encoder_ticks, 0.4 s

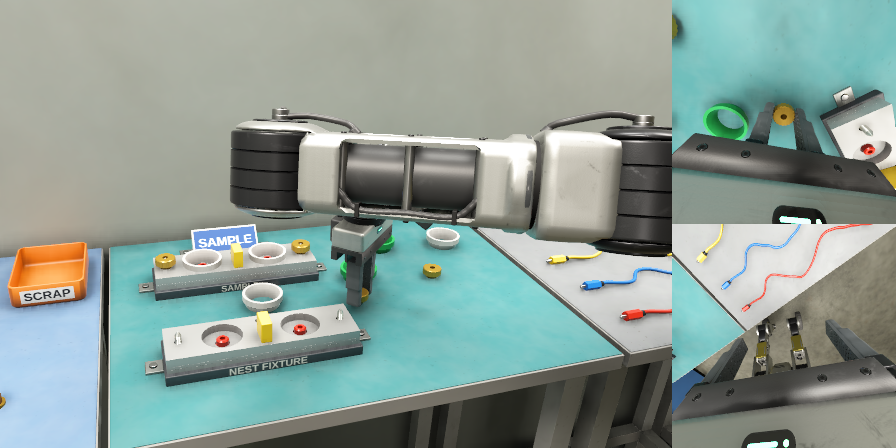R joints 118 34 -92 104 -64 97 -109, 388 -110 279, 0 0 -100, 0 -100 0, 110. L joints 70 83 -85 103 84 -76 88, 374 433 22, 0 0 -100, -92 38 0, 29. Torso joints 428. Base. Camera -422 438 491, 91 4 -41, 6 -100 4
3390,2437,998,3229,1317,3156,806,110,2842,2987,1080,3217,3005,1187,3053,29,428,0,0,2048

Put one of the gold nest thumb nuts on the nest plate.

3390,2436,998,3230,1317,3156,807,110,2896,3044,1145,3250,3051,1080,3101,17,428,0,0,2048
